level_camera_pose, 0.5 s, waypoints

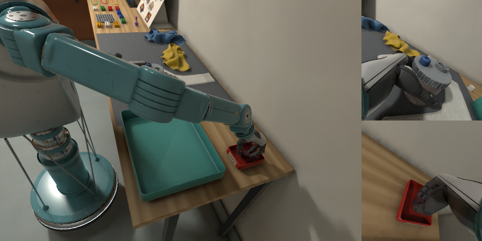R 306 570 439, 0 100 0, 100 0 4, 22, tips 15 26 124, 21 63 126, 4 64 125. L -72 557 845, 82 37 -44, -48 0 -88, 86, tips 15 6 125, 21 -94 125, 5 -96 125. Base. Camera 600, 8 70 71, 99 -11 0
R577643360500600500600500504022t500500500i500500500m500500500 L482639461582537456452500412086t500500500i500500500m500500500 B500500500

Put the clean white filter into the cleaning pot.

R577638361500600500600500505041t500492500i500512500m500510500 L482639461582537456453500412070t497468502i499527499m499515500
